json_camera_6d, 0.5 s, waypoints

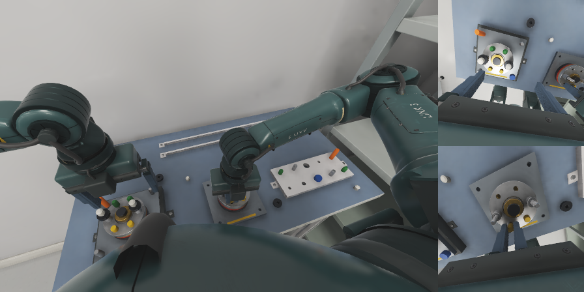R 36 144 478, 0 67 74, 99 -10 10, 13. L -198 102 368, 0 67 74, 95 -23 20, 107. Base. Camera 531, 0 -67 -74
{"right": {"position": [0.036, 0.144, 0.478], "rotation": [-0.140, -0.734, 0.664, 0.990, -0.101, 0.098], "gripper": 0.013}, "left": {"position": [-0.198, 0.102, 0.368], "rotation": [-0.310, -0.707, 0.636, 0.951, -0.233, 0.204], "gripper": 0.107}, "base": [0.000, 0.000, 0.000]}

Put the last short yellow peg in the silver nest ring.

{"right": {"position": [0.036, 0.155, 0.491], "rotation": [-0.140, -0.734, 0.665, 0.990, -0.101, 0.098], "gripper": 0.000}, "left": {"position": [-0.198, 0.102, 0.368], "rotation": [-0.312, -0.702, 0.641, 0.950, -0.237, 0.203], "gripper": 0.107}, "base": [0.000, 0.000, 0.000]}
